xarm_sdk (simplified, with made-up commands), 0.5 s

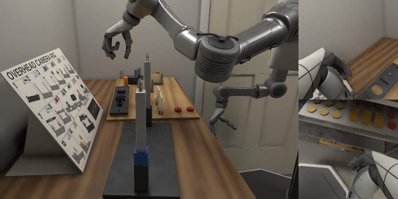R 300 -20 556, -62 1 -78, 73 36 -58, 104, tips 9 -10 133, 25 112 135, 7 113 135, -11 113 131. L 615 492 1034, 8 -21 -97, -93 -37 0, 38, tips 14 -24 134, 26 -78 135, 7 -78 135, -11 -44 72. Base. Camera 7 1220 1177, 51 -79 -33, -84 -54 0
right.set_servo_cartesian([299.5, -20.1, 555.7, -143.5, -13.4, 106.5])
right.set_gripper_position(850)
right.move_thumb(8.8, -10.0, 133.1)
right.move_index(24.9, 112.3, 134.9)
right.move_middle(6.5, 112.7, 135.3)
right.move_ring(-11.4, 113.1, 131.3)
left.set_servo_cartesian([615.0, 492.4, 1034.5, 180.0, -13.0, -68.0])
left.set_gripper_position(310)
left.move_thumb(14.2, -23.8, 133.8)
left.move_index(25.5, -77.9, 135.2)
left.move_middle(6.7, -78.0, 134.9)
left.move_ring(-11.0, -43.7, 71.7)
base.move(0.0, 0.0, 0.0)

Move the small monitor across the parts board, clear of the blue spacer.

right.set_servo_cartesian([299.6, -20.2, 555.7, -143.5, -13.5, 106.5])
right.move_thumb(8.8, -9.9, 133.1)
right.move_index(24.9, 112.2, 134.9)
right.move_ring(-11.4, 113.0, 131.4)
left.set_servo_cartesian([672.7, 384.2, 1005.1, 180.1, -9.9, -70.3])
left.move_thumb(14.0, -23.6, 133.8)
left.move_ring(-11.0, -43.8, 71.7)
